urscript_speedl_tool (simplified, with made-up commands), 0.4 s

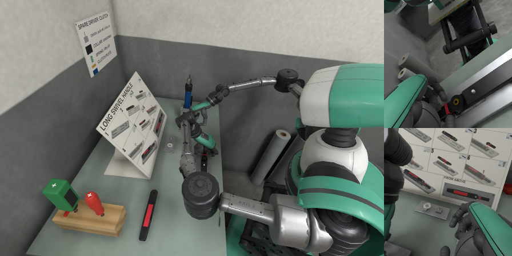R 66 587 666, -8 87 -49, -99 -4 10, 21, tips 16 21 106, 17 72 107, 6 43 75, -10 40 66, -21 39 59. L 116 648 527, 0 100 0, -100 0 7, 15, tips 17 -26 107, 17 -68 108, 7 -43 71, -10 -40 62, -22 -40 56. Base. Camera 661, 6 67 74, 100 -9 0

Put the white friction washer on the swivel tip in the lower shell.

right: speedl(in_tool([0.000, 0.000, 0.000, 0.00, 0.00, 0.00]), a=5)
right: rq_move(198)
right: set_thumb([0.000, 0.000, 0.000])
right: set_index([0.000, 0.000, 0.000])
right: set_middle([0.000, 0.000, 0.000])
right: set_ring([0.000, 0.000, 0.000])
right: set_little([0.000, 0.000, 0.000])
left: speedl(in_tool([0.001, 0.000, -0.027, 0.00, 0.00, 0.00]), a=5)
left: rq_move(216)
left: set_thumb([0.000, 0.000, 0.000])
left: set_index([0.000, 0.000, 0.000])
left: set_middle([0.000, 0.000, 0.003])
left: set_ring([0.000, 0.000, 0.003])
left: set_little([-0.001, 0.000, 0.003])
set_base([0.000, 0.000, 0.000])
